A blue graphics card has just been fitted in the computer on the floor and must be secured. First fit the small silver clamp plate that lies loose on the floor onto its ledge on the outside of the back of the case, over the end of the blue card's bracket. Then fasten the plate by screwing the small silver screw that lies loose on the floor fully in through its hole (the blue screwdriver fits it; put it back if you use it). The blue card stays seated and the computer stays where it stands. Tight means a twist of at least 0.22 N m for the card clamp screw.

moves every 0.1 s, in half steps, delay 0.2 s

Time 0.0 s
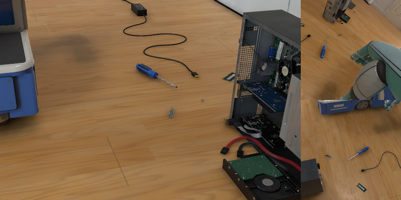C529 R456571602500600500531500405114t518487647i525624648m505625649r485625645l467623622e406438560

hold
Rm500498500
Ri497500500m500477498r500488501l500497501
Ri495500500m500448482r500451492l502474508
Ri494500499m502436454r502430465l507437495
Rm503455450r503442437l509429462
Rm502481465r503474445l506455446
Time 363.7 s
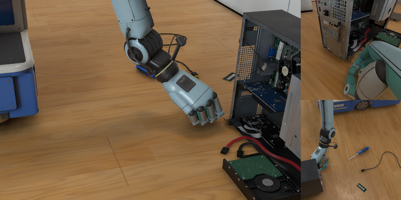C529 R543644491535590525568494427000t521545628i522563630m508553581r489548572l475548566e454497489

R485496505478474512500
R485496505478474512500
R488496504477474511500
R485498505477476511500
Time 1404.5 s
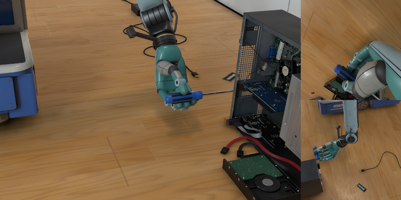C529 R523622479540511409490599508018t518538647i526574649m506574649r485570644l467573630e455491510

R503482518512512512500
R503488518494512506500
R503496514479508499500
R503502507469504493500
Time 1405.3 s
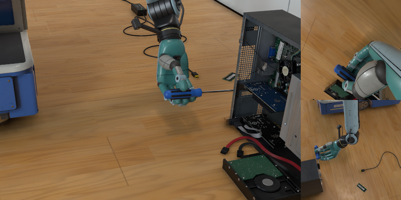C529 R523621481534510406487599506018t518538647i526574649m506574649r485571644l467573630e455496512

hold
hold
hold
hold
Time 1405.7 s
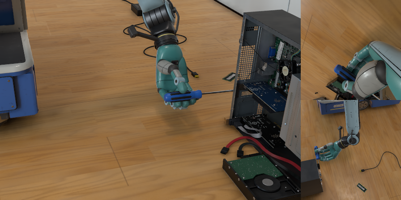C529 R523622480535505407493600503018t518538647i526574649m506574649r485571644l467573630e452499512

R500498500
R497498498t499524491
hold
R497498498
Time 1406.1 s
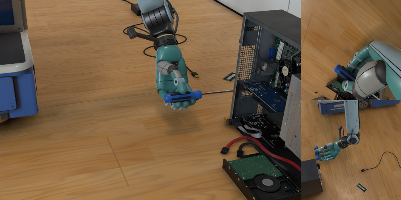C529 R523623480536505407494600502018t518538647i526574649m506574649r485571644l467573630e452499512

hold
hold
hold
hold
hold
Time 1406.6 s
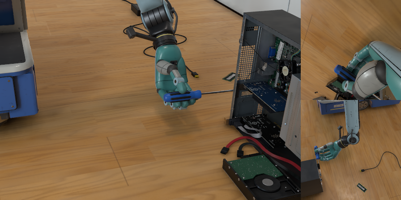C529 R522622480536505407493600502018t518538647i526574649m506574649r485571644l467573630e453499512

R500500500498500499500
R504500500
R506500501
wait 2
R503498502
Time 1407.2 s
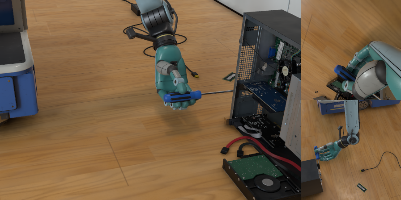C529 R523622480536504407494600502018t518538647i526574649m506574649r485571644l467573630e452500512

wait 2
R504506498503498495500
R505512496506496490500
R505510496516496493500
R506504499526496500500e514448485
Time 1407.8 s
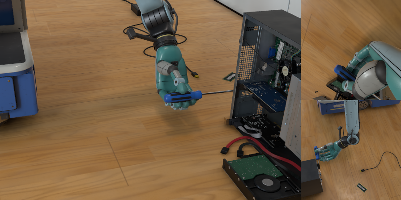C529 R523623480536504407495600503018t518538647i526574649m506574649r485571644l467573630e452500512

R504494500534496507500
R503488502533498511500
R503478507523506516500
R503470514508512521500
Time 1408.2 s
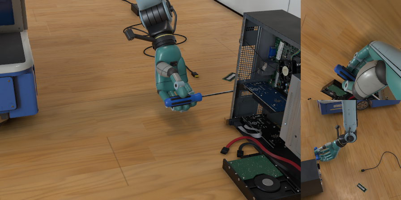C529 R523624480538518409494598516018t518538647i526574649m506574649r485571644l467573630e455491510

R502474515492512516500
R503486511480508506500
R503498507469502497500
R502506504466498491500
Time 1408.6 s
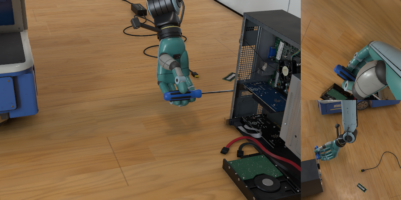C529 R523621481532521408486598517018t518538647i526574649m506574649r485571644l467573630e458488511

R503516495476494483500
R505524489490488478500
R505520489509488482500
R504510493523490493500
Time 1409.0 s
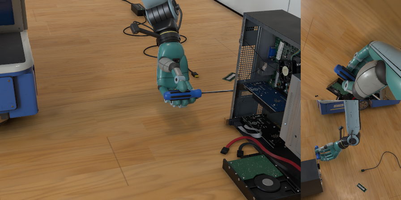C529 R523623481534506406493600504018t518538647i526574649m506574649r485571644l467573630e453499512

R504498498533494504500
R504490500533498511500
R503478507524506517500
R503470514510512522500
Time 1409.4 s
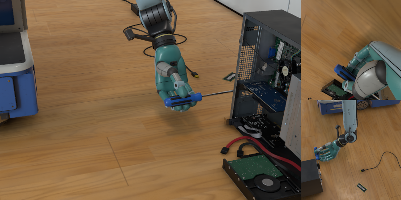C529 R523624480538517409494598516018t518538647i526574649m506574649r485571644l467573630e455491510

R502474515492512516500
R503486511477508507500
R502498508469502497500
R502506504466498491500
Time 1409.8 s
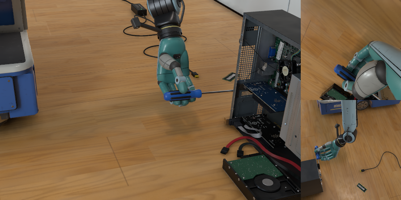C529 R523621481532521408486598517018t518538647i526574649m506574649r485571644l467573630e458488511

R503516495476494483500
R505526489490490478500
R505520489509488482500
R504510493523490493500
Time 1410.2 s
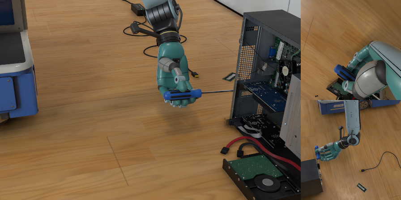C529 R523623481534506406493600504018t518538647i526574649m506574649r485571644l467573630e453499512

R504498498533494504500t500524491i498485495
R503490499533498511500
R503478507524506517500
R503470514510512522500
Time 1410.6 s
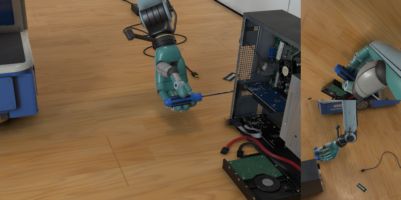C529 R523624480538517409494598516018t519538647i525574649m506574649r485571644l467573630e455491510

R502474515492510516500
R503486511478506505500
R503498507469502497500
R502504504466500491500
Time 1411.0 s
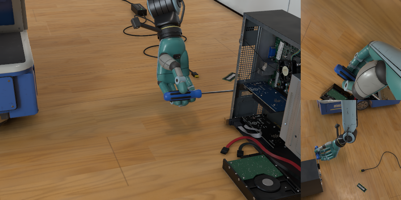C529 R523621481532521408486597517018t519538647i524574649m506574649r485571644l467573630e459487511

R503510499475498487500
R502512497486494484500
R502510497
hold
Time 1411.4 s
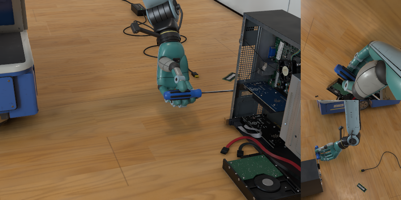C529 R523622481533506406491600503018t519538647i524574649m506574649r485571644l467573630e454498513

hold
hold
hold
R504496493500494500500
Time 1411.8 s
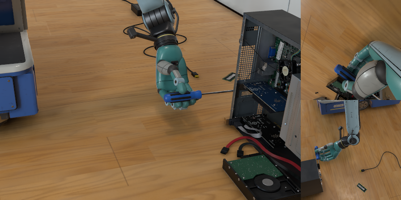C529 R523623481535504406494600502018t519538647i524574649m506574649r485571644l467573630e453499513

R506492487501490503500e501480491
R507490485510490506500
R505488491521492511500t499523492m500493497
R503488495530496512500
R503490499533502511500
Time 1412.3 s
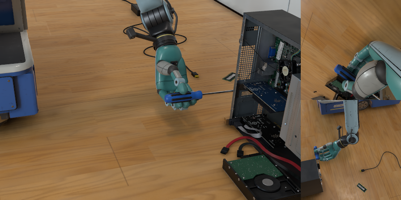C529 R523622479539507408492600504018t519538647i524574649m506574649r485571644l467573630e454495511

R502496513528512503500
R499504528517520496500
R499510528498520492500
R500510519483514490500
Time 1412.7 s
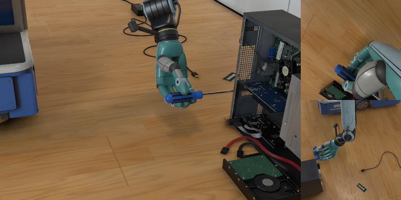C529 R523622480537523410487597520018t518538647i524574649m505574648r485571644l467573630e458485510

R502510508471506489500
R502506504468502492500
R503494499472498499500
R503482495481494507500
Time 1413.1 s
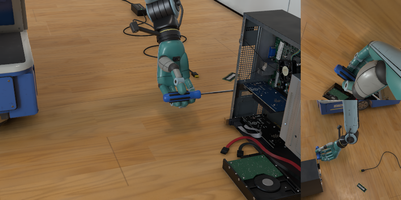C529 R522623482531516406493599515018t518538647i524574649m505574648r485571644l467573630e456493512

R503478495500494512500
R503482495518496513500
R504486498529498513500
R504490498534500509500
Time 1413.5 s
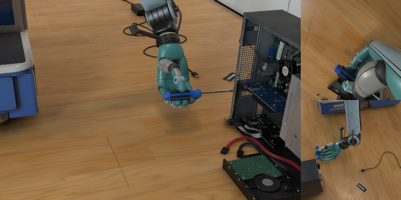C529 R523621481532507406490599504018t518538647i524574649m505574648r485571644l467573630e455496513

R504504493530496497500
R505520489519494484500
R502524492503494480500
R503520495485496482500
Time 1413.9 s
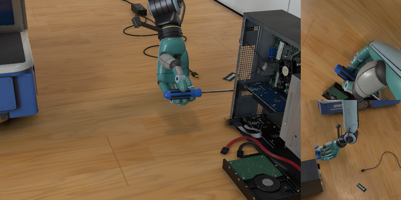C529 R523622481533523409487597520018t518538647i524574649m505574648r485571644l467573630e459486510

R503512499472498485500
R503508502468500487500
R501498506473502495500
R499488509482502503500
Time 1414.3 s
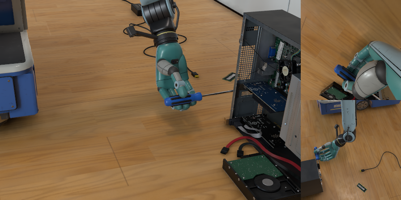C529 R523624480537514408495599513018t518538647i524574649m505574648r485570644l467573630e454495511

R499486509490502505500
hold
hold
hold
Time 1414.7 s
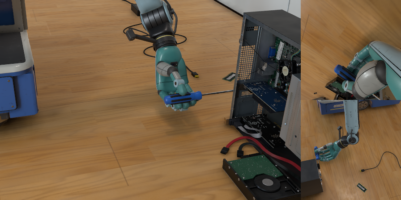C529 R523623480536505407495600503018t518538647i524574649m505574648r485571644l467573630e452499512

hold
R504506498501498494500
R504510493505496491500
R504510493513496494500
R505502496523496500500
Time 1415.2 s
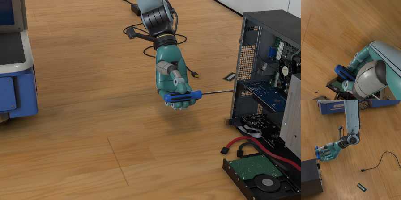C529 R523623480536504407495600503018t518538647i524574649m505574648r485571644l467573630e452500512

R504494498531498507500
R503488499535500512500
R502476504524504517500
R503468511510508522500t498524491
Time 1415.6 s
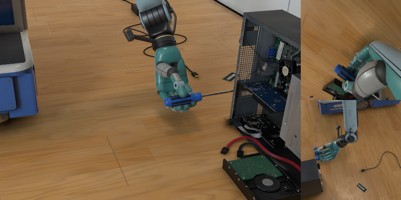C529 R523624480538515408495599514018t518538647i524574649m505574648r485570644l467573630e456491510

R502472513492508516500
R502484508477506507500
R501498506469502497500
R503506502466500491500
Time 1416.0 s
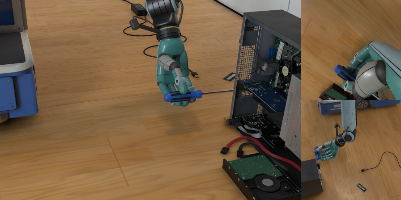C529 R523621481533522408486597519018t518538647i524574649m505574648r485571644l467573630e459486511

R504518498476496483500e453582504
R502528492491492476500
R504522493509492482500
R503510495523492493500
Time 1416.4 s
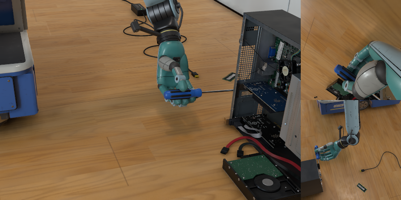C529 R523622480533507406491600504018t518538647i524574649m505574648r485570644l467573630e453499512

R504498498531496503500
R503492499534498509500
R502488508526506511500
R500486519513514510500
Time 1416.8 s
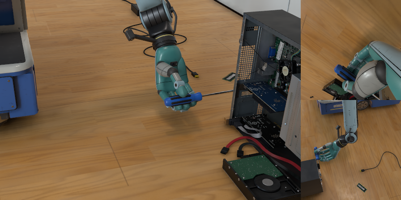C529 R523624480537515408495599514018t518538647i524574649m505574648r485570644l467573630e455491510

R500492519495514504500
R502498515480510497500
R502504508471506494500
R502504504468502492500
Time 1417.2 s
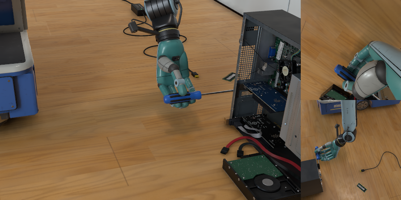C529 R522623482532522408492598520018t518538647i524574649m505574648r485571644l467573630e457490511

R503500495473496495500
R504496490482490498500
R504494490490490501500
hold
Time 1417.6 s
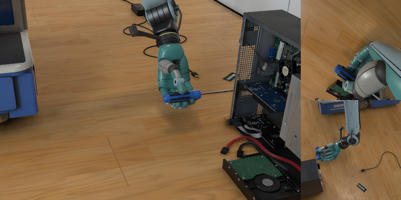C529 R523623481531507405495600506018t518538647i524574649m505574648r485571644l467573630e453500513

hold
R503498499500498500500
hold
hold
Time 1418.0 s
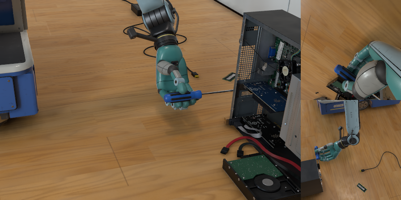C529 R523623480534504406494600502018t518538647i524574649m505574648r485571644l467573630e452500512

hold
R502494508498504503500
R502490513500508504500
R502488513509508508500
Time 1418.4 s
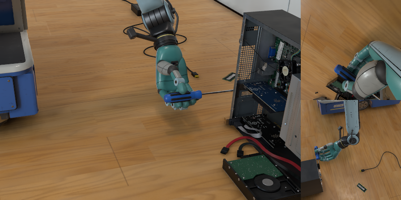C529 R523623480535504406494600503018t518538647i524574649m505574648r485571644l467573630e452500512

R502488508523506509500
R502488504531504510500
R503490499534502509500
R504498486529492502500
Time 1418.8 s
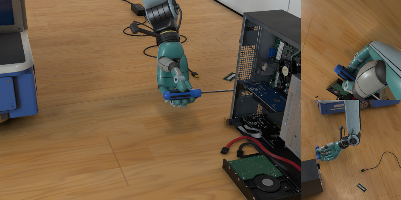C529 R522622482531513406490599510018t518538647i524574649m505574648r485571644l467573630e456493513

R504508474518484494500
R505512477500482488500
R504512486484488488500
R503510495471494487500
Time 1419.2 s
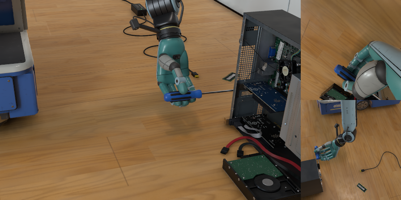C529 R523623480536523410490597521018t518538647i524574649m505574648r485571644l467573630e458485509

R502506501467500489500
R501498514472510497500
R498488527482518506500
R498484527501518510500
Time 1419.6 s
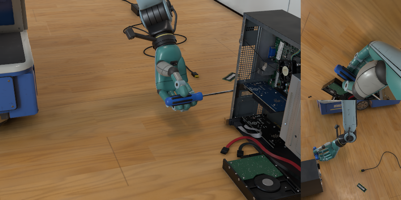C529 R523623479538508408495600506018t518538647i524574649m505574648r485571644l467573630e453496511

R500484519517512510500e522458502
R502486508529506511500e532426489
R503490499534502509500e533416481
R504498486529492502500
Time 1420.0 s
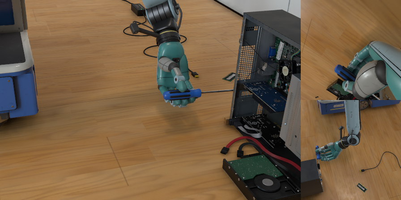C529 R522622482531513406490599510018t518538647i524574649m505574648r485571644l467573630e455494512

R506508475518482494500
R505512477500482488500
R504512486484488488500
R503510495472496488500
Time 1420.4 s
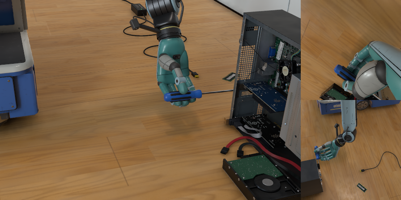C529 R523623479537523410489597521018t518538647i524574649m505574648r485571644l467573630e457486509

R502508501467500489500
R501498514473510495500
R498488527482518503500
R498482527501518510500m500494498r500498500
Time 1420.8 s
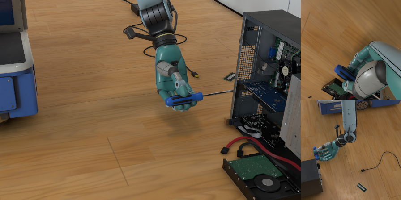C529 R523623479538508408495600506018t518538647i524574649m505574648r485571644l467573630e453497511

R500484519518512513500
R502486508530506512500
R503490499534502509500
R504498486528492501500i500485495r501496499
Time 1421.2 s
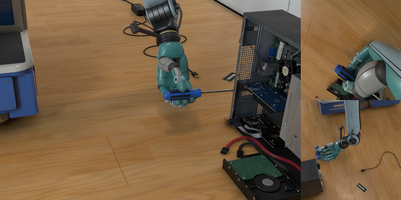C529 R522622482531513406490599511018t518538647i524574649m505574649r485571645l467573630e455494512

R506508475518482494500
R505512477499482490500
R504512486484488488500
R503510495471496487500
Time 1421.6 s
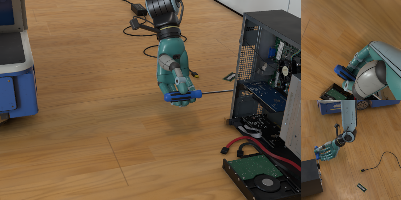C529 R523623480537523410489597521018t518538647i525574649m505574649r485571645l467573630e457486509

R502508501468500487500
R500502507474504493500
R499494513482508498500
R499492513492508502500
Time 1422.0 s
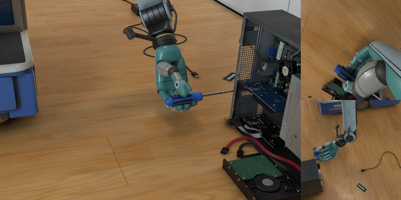C529 R523623479539508408495600507018t518538647i525574649m505574649r485571645l467573630e453496511

R501494510496506502500
R501498506
hold
hold
